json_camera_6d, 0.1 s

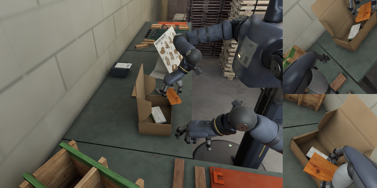R 155 5 974, 4 82 58, -98 15 -14, 52, tips 15 10 124, 23 77 126, 6 77 125, -10 42 56, -22 42 51. L 199 181 713, -5 78 62, 87 34 -36, 96, tips 15 12 123, 24 -106 124, 7 -106 125, -10 -40 66, -21 -39 59. Base. Camera 1528, -4 -82 -58
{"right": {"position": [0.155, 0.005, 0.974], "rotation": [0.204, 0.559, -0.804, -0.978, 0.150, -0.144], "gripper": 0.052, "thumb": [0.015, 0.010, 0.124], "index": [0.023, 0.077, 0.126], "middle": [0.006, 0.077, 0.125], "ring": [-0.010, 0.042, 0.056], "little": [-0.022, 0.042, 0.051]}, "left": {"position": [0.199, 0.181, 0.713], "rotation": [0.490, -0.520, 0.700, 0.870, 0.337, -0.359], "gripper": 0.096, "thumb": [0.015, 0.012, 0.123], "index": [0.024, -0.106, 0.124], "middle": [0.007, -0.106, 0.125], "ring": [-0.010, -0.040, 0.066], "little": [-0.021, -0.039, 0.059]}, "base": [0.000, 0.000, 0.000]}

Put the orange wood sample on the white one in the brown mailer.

{"right": {"position": [0.153, 0.009, 0.967], "rotation": [0.209, 0.555, -0.805, -0.977, 0.149, -0.150], "gripper": 0.037, "thumb": [0.016, 0.029, 0.122], "index": [0.023, 0.068, 0.124], "middle": [0.006, 0.069, 0.123], "ring": [-0.011, 0.042, 0.056], "little": [-0.022, 0.042, 0.051]}, "left": {"position": [0.199, 0.180, 0.714], "rotation": [0.490, -0.520, 0.699, 0.870, 0.338, -0.359], "gripper": 0.096, "thumb": [0.015, 0.012, 0.123], "index": [0.024, -0.106, 0.124], "middle": [0.007, -0.107, 0.125], "ring": [-0.010, -0.041, 0.066], "little": [-0.022, -0.039, 0.058]}, "base": [0.000, 0.000, 0.000]}
